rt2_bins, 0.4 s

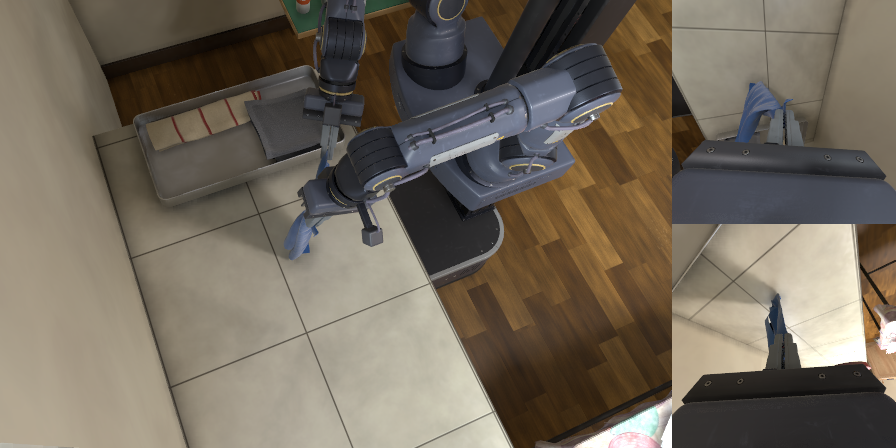R 445 71 235, 29 48 -83, -86 50 -1, 2. L 543 235 338, 33 -12 -94, 94 -7 34, 3. Base. Camera 714 575 1230, -21 -33 -92, -92 39 7

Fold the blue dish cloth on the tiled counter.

0 124 119 155 106 141 136 255 123 138 119 144 133 81 241 128 128 128
